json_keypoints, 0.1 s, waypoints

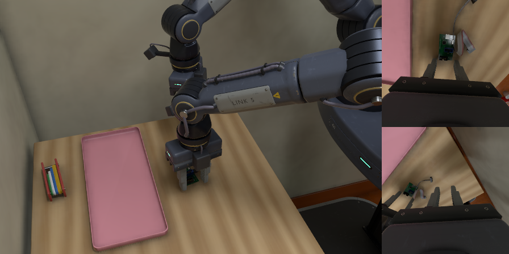R 540 -174 88, -7 4 -100, -56 -83 1, 28. L 581 -3 19, 0 0 -100, -99 -17 0, 43. Camera 748 563 675, -21 -73 -65, -96 28 0
{"right": {"points": [547.9, -178.8, 207.7, 553.2, -154.4, 88.0, 526.5, -193.8, 88.2]}, "left": {"points": [580.7, -2.5, 139.3, 549.8, -8.1, 19.3, 611.5, 2.6, 19.2]}}

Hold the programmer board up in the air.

{"right": {"points": [548.8, -178.9, 208.6, 554.1, -154.6, 88.8, 527.4, -194.0, 89.1]}, "left": {"points": [580.5, -2.4, 135.6, 549.9, -8.1, 15.5, 611.6, 2.7, 15.6]}}
